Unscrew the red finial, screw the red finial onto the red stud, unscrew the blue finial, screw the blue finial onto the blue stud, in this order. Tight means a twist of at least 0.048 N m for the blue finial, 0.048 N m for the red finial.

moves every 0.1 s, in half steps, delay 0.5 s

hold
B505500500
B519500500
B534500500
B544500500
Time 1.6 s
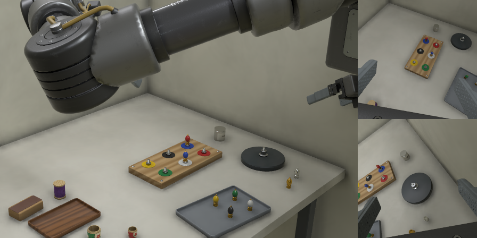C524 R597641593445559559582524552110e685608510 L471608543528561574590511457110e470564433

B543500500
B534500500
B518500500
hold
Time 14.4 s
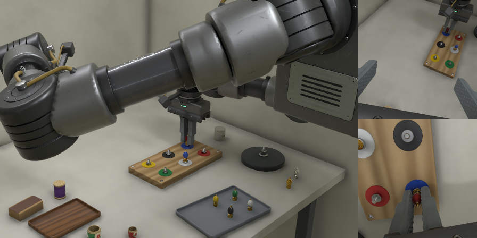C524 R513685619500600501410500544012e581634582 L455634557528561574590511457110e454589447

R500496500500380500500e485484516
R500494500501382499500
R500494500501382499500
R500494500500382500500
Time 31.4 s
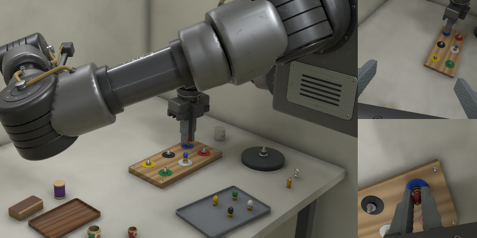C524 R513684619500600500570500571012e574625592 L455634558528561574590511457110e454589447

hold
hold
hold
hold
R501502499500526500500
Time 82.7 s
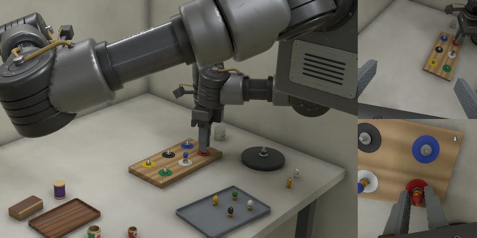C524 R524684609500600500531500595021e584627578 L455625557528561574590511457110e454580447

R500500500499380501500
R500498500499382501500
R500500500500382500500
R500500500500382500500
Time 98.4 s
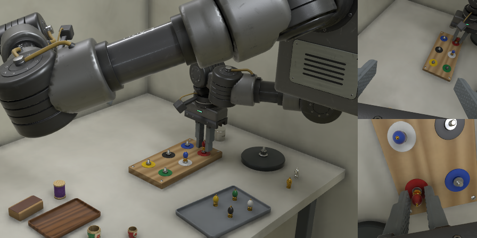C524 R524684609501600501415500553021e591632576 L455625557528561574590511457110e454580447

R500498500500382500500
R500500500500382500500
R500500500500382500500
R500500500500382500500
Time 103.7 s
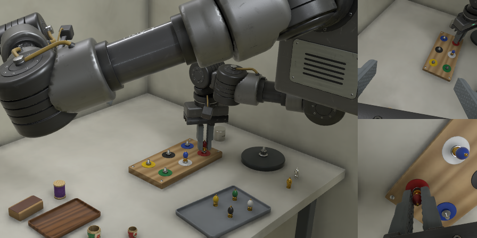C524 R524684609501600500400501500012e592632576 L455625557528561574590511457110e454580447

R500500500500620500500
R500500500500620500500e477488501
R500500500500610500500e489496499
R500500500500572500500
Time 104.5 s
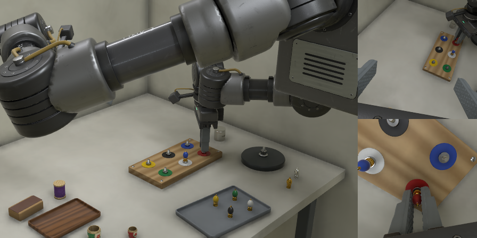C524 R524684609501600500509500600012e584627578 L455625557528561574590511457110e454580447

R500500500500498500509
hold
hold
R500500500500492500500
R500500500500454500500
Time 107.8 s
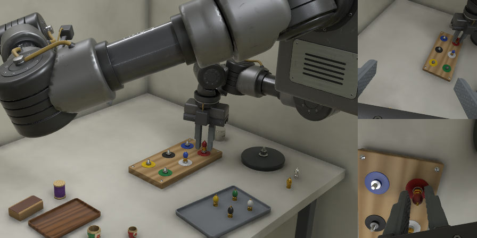C524 R524684609499600500599501487021e587630577 L455625557528561574590511457110e454580447

R501498499500472500500
hold
R499500499500500500492
hold
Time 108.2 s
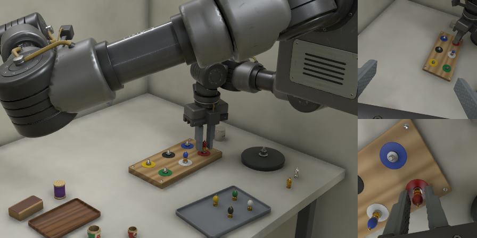C524 R524684609500600500582500557021e585627579 L455625557528561574590511457110e454580447

R500500500
hold
R501500499500500500494
hold
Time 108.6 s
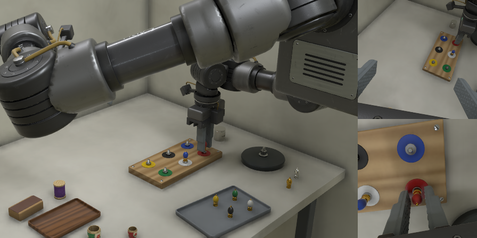C524 R524684609500600500560500580021e585628579 L455625557528561574590511457110e454580447

R500500500500508500500
R500500500500548500500
R500500500500590500495
R500500500499614501500
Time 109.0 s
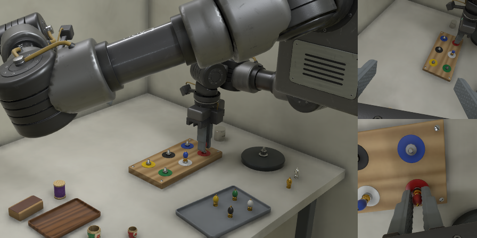C524 R524684609500600500560500580013e585628579 L455625557528561574590511457110e454580447

R500500500499620501500
R500500500500620500500
R500500500500620500500
R500500500500620500500
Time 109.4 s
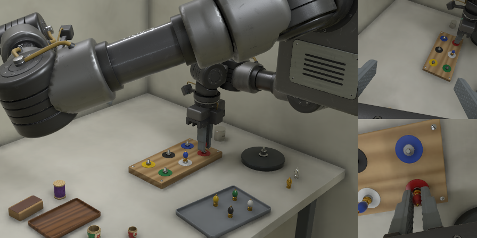C524 R524684609500600500575500566012e586629578 L455625557528561574590511457110e454580447

R500500500500618500500
R500500500500618500500
R500500500500618500500
R499500499500618500500
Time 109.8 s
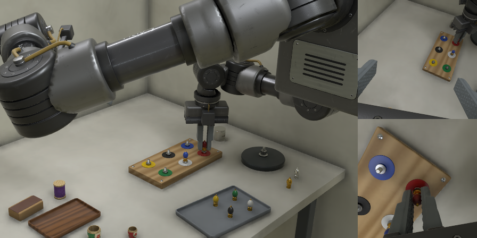C524 R524684609500600500599500489012e590631575 L455625557528561574590511457110e454580447

R499500499500620500500
R500500500499618501500
R500500500499618501500
R500500500500618500500
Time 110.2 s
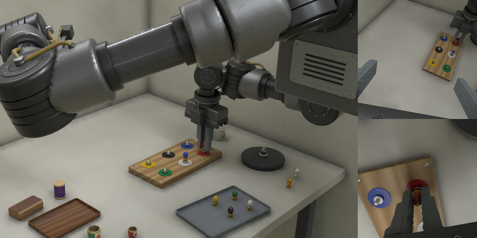C524 R524684609500600500566500425012e592632574 L455625557528561574590511457110e454580447

R500500500500618500500
R500502500500620500500
R500502500500618500500
R500502500500618500500
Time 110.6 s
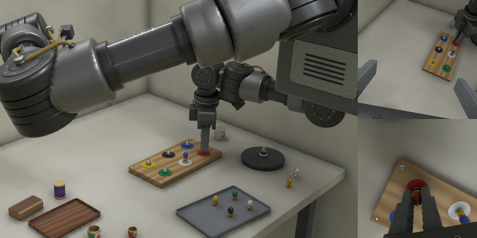C524 R524685609500600500478500402012e594633574 L455625557528561574590511457110e454580447

R500502500500620500500
R500502500500620500500
R500502500500618500500
R500502500500618500500e473484505
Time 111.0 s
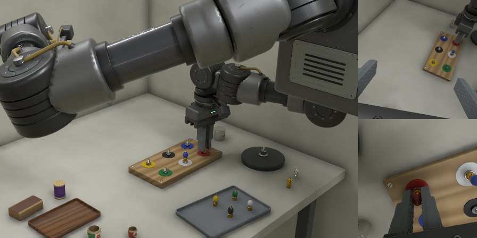C524 R524685609500600500413500450012e593632575 L455625557528561574590511457110e454580447

R500502500500620500500
R500502500500620500500
R500502500500618500500e479490500
R500502500500618500500e487494498
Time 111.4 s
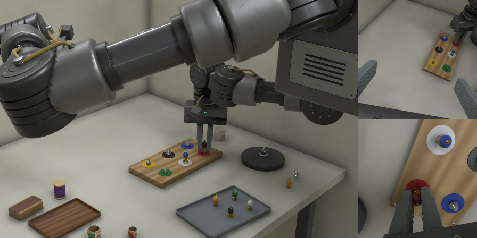C524 R524685609501600500402500521012e591631576 L455625557528561574590511457110e454580447

R500502500500612500500e495498497
R500502500500572500500
R500502500500530500500
hold
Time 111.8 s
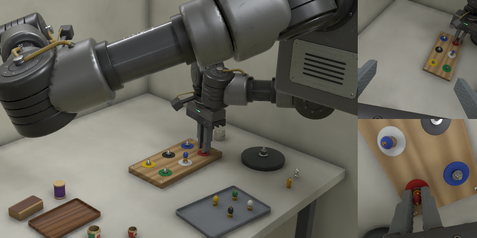C524 R524685609501600500460500592012e584628577 L455625557528561574590511457110e454580447

hold
R500502500500498500510
R500502500500498500509
hold
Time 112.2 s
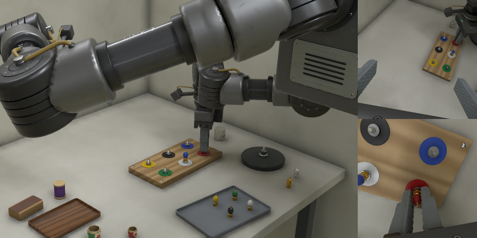C524 R524685609500600499520500598012e583627577 L455625557528561574590511457110e454580447

hold
R500498500500474500500
R501498499500430500500
R503500500500396500500
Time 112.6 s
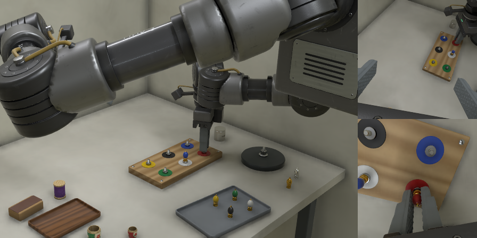C524 R524685609501600500523500597022e583627577 L455625557528561574590511457110e454580447

R501500501500382500500
R500500503500382503500
R500500500499382501500
R500500500500380500500
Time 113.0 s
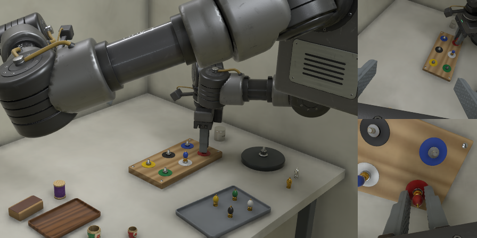C524 R524685609501600500511500599021e583627577 L455625557528561574590511457110e454580447

R500500500500380500500
R501500499499382501500
R500498500499382501500
R500500500500382500500
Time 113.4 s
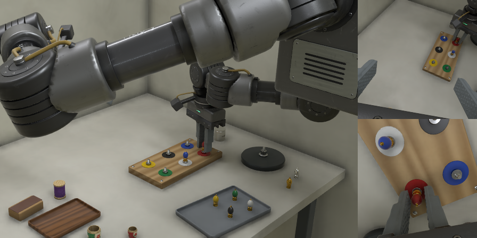C524 R524685609501600500427500569021e590631576 L455625557528561574590511457110e454580447

R500500500500382500500
R499500499500382500500
R500500500500382500500
R500500500500382500500
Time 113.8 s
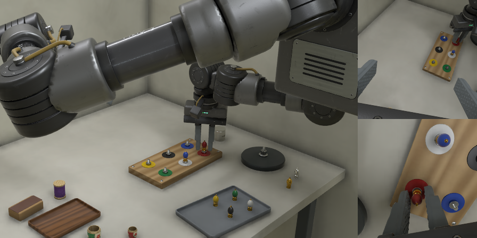C524 R524685609500600500400500502021e592632575 L455625557528561574590511457110e454580447

R500500500500382500500
R500500500499382501500
R500500500500380500500
R500500500500380500500
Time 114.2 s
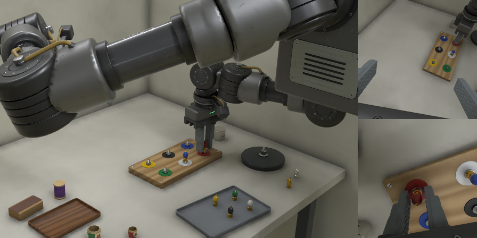C524 R524685609500600501431501427021e593633574 L455625557528561574590511457110e454580447

R500500500500382500500
R500498500500382500500
R500500500500382500500
R500500500500382500500
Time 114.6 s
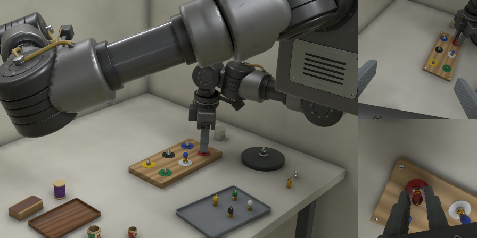C524 R524685609499600500508500400021e593633574 L455625557528561574590511457110e454580447

R501500501500380500500
R501498501500380500500
R501500499499382499500
R500500500500382500500e482486519
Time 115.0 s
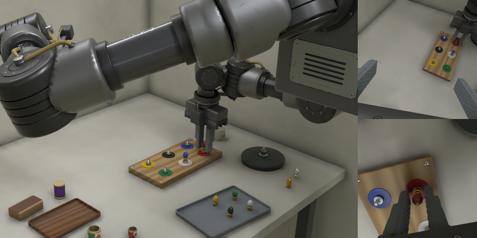C524 R524685609499600500579501439021e591631574 L455625557528561574590511457110e454580447

R500500500500380500500e492494509
R501500501500406500500e500500500
R501500499500450500500
R501500499
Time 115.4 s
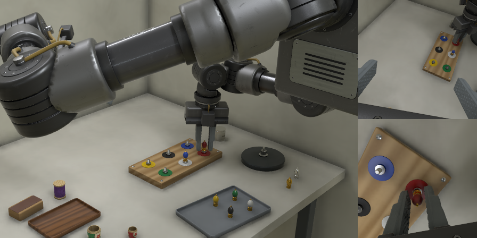C524 R524685609500600500596501528021e586628578 L455625557528561574590511457110e454580447

hold
R500500500500502500492
hold
hold
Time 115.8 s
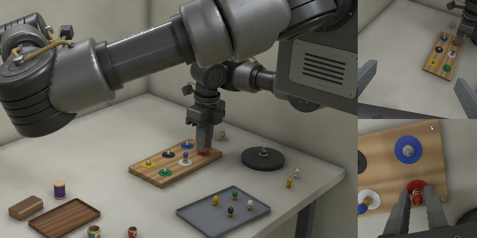C524 R524685609500600499562501579021e585628580 L455625557528561574590511457110e454580447

R500500500500500500494
hold
hold
R500500500500524500500
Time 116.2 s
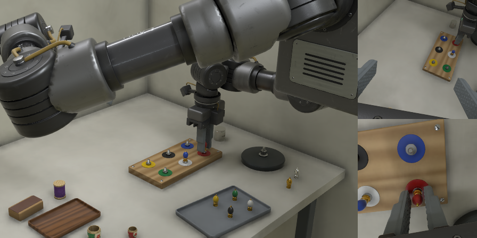C524 R524685609500600500560500580014e585628579 L455625557528561574590511457110e454580447

R500500500500570500495
R500500500500604500500
R500500500500618500500
R500500500500620500500
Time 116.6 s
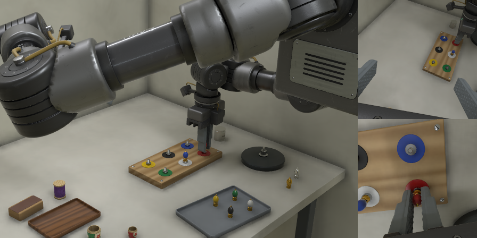C524 R524685609500600500560500580012e585628580 L455625557528561574590511457110e454580447

R500500500500620500500
R500500500500620500500
R500500500500620500500
R500500500500618500500
